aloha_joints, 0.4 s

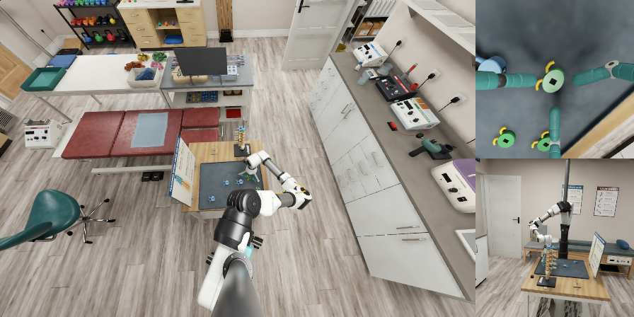R joints -52 25 49 104 -128 80 -66, 73 -555 813, 1 1 -100, -86 -51 -1, 47, tips 0 -30 167, 26 15 167, -26 15 167. Torso joints 524. Base. Head -69 61. Camera -8 -72 2030, 17 -44 -88, -94 -35 0
[-0.909, 0.431, 0.864, 1.812, -2.243, 1.390, -1.160, 0.27, 0.000, -0.030, 0.167, 0.026, 0.015, 0.167, -0.026, 0.015, 0.167, 0.524, 0.000, 0.000, 0.000, -1.208, 1.072]

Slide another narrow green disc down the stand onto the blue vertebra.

[-0.876, 0.425, 0.811, 1.743, -2.273, 1.329, -1.182, 0.27, 0.000, -0.030, 0.167, 0.025, 0.015, 0.167, -0.026, 0.015, 0.167, 0.524, 0.000, 0.000, 0.000, -1.209, 1.072]
